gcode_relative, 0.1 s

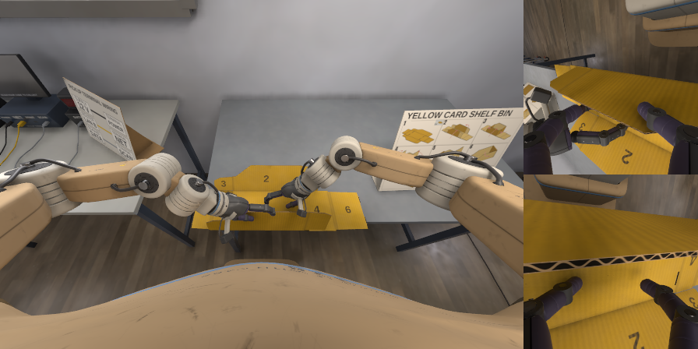R 347 -61 835, 2 41 -91, 0 91 41, 69, tips 0 -42 146, 0 43 147. L 274 4 915, 9 -64 -77, 2 77 -64, 66, tips 0 40 146, 0 -42 146. Base. Head 0 57. Camera 86 0 1435, 54 0 -84, 0 -100 0

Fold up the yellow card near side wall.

T1 G91 G1 X-0.4 Y0.4 Z0.2 A0.0 B0.0 C0.0 S79.6
T2 G91 G1 X-19.0 Y0.5 Z-5.8 A0.0 B0.0 C0.0 S68.6
T2 M100 (thumb) 0.0 1.7 0.2
